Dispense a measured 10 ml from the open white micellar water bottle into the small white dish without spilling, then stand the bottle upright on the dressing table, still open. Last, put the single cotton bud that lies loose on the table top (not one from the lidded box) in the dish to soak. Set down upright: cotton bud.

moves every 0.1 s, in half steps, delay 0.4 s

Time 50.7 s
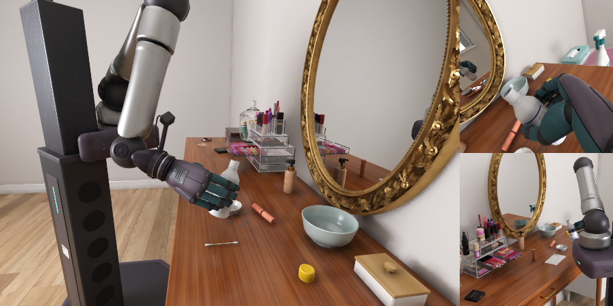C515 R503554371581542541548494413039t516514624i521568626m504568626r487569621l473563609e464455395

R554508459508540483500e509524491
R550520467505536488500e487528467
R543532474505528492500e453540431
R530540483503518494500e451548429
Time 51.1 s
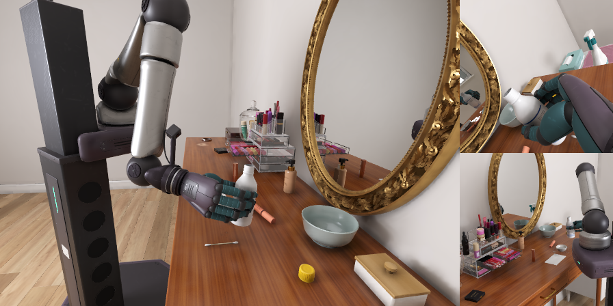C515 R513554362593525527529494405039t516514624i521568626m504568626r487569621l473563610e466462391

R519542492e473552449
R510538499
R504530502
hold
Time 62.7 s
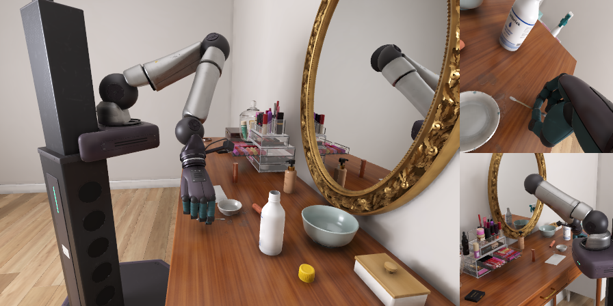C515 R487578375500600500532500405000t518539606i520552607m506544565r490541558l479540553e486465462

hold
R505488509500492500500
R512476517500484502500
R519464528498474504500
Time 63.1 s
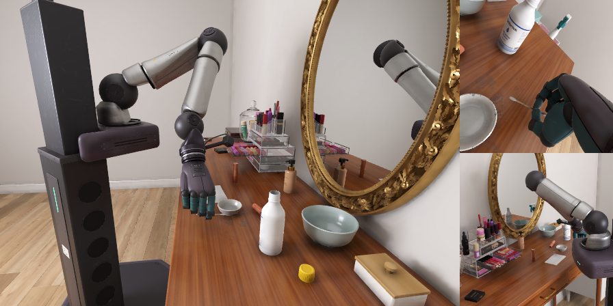C515 R487576375500600500532500405000t518539606i520552607m506545565r490542557l478541552e485463462

R523464532498468504500e473468527
R524476537498464504500e481484530
R526490537498464504500e489500531
R527504535497464506500e500516536
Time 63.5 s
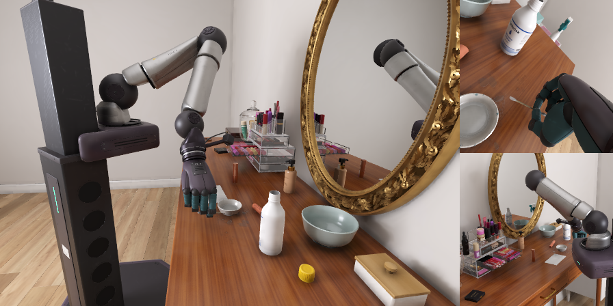C515 R488573377499600499537500407000t518539606i520552607m506545565r490543557l478541552e483460464

R525510533498468504500e505524531
R519510526498474504500e506524525
R514508520498480502500e504518519
R509506513
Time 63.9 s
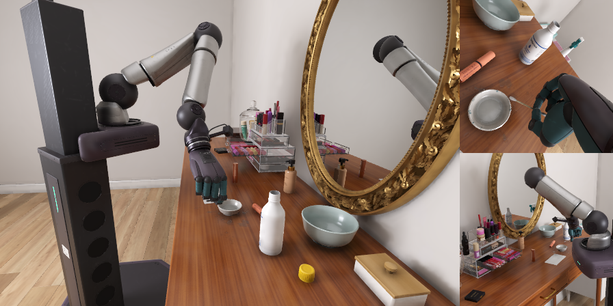C515 R493570383497600497556499417000t518539606i520552607m506545565r490543557l478541552e480459470

R503502506500494500500
hold
hold
hold
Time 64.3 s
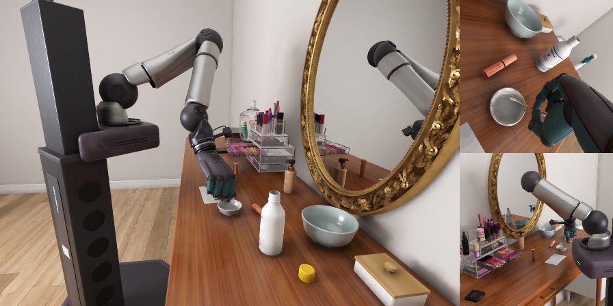C515 R496571387495600495568500427000t518539606i520552607m506545565r490543557l478541552e481462474

R502514502496500504500
R503526506493500505500
R505532507493500505500
R502526504
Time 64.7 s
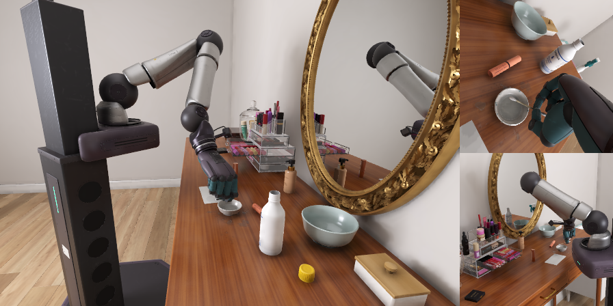C515 R497572388495600495569500428000t518539606i520552607m506545565r490543557l478541552e481462474

hold
R498506500500500502500
hold
hold
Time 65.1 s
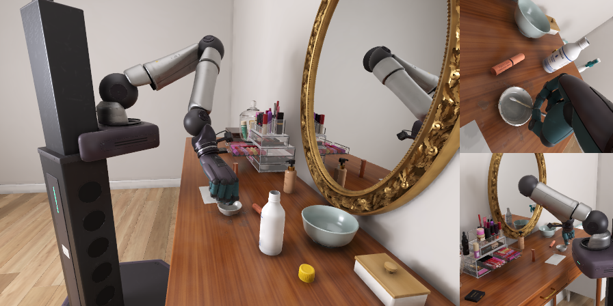C515 R498576389492599492569499428000t518539606i520552607m506545565r490543557l478541552e483468478

hold
Rt500502499i500497498
Rt500501500i500499500
Rt500499500i500501500
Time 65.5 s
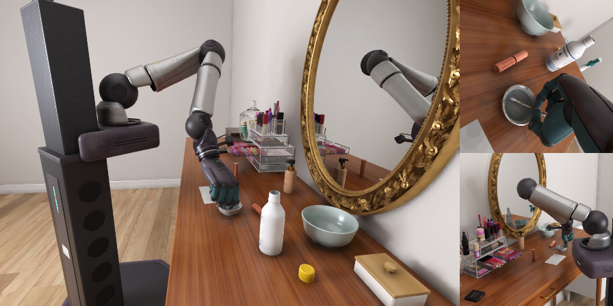C515 R497577389491599492569500428000t518539606i520552607m506545565r490543557l478541552e483469478

Rt500497500i500503500
Rt500494502i500506500
Rt500495500i499508500m500499504r500499502l500499503
Rm500500506r500497504l500499504
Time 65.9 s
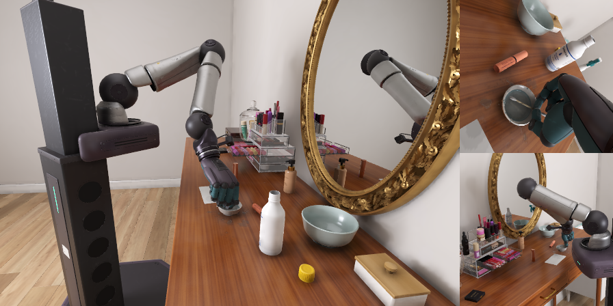C515 R497577389491599492569500428000t517539606i519552608m507545565r490543557l478541552e483469478

Rm500500506r500497504l500499502
R498498500t500499500i499501500m500500505r500498504l500500502
R498488500r500500502
R498476500r500500502
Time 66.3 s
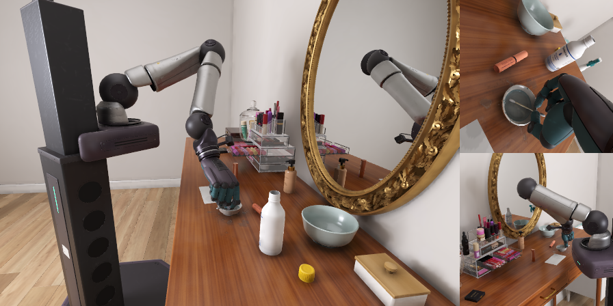C515 R497577389491599492569500428002t517534606i519559607m507544567r490542558l478540554e483469478

R498458500m500500501r500500502l500500502
R496442502t500494500i499506500r500500502
R489426505t499484502i498518501m500500501r500501502l501499503e444404482
R479416508t498481510i497525514e426388478
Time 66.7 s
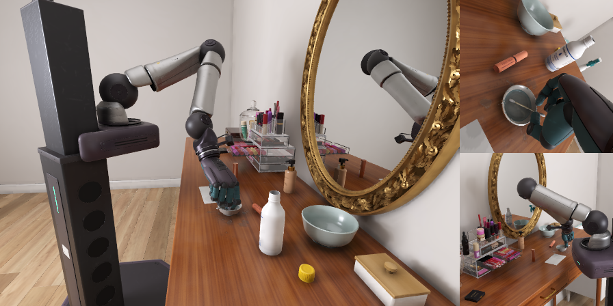C515 R497576389491599492569500428004t517533606i518561607m507544573r490540563l478540556e482467478

R467408513t499477517i498532517e402378474
R458406516t499470514i499528511e379372468
R456412518t501476506e364376456
R458422516t499487500e355386439
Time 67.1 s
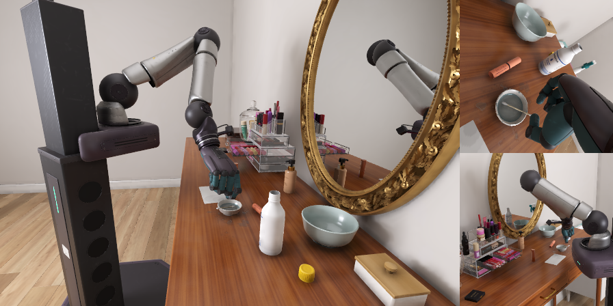C515 R497566389491599491569500428021t517522608i516573609m507544574r490540565l479539559e473452475

R467438513t499495499e361404424
R475454510
R485472505
hold
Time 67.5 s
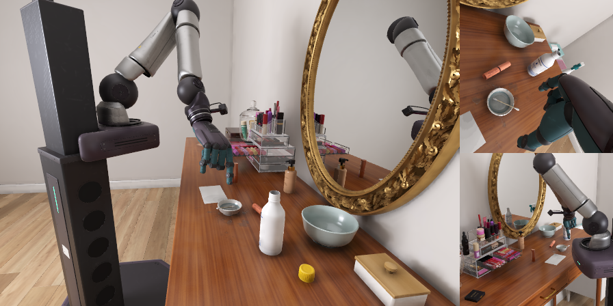C515 R490550392492599491569500428069t516491624i515605624m507544574r490540566l479539560e451430468

hold
hold
hold
hold
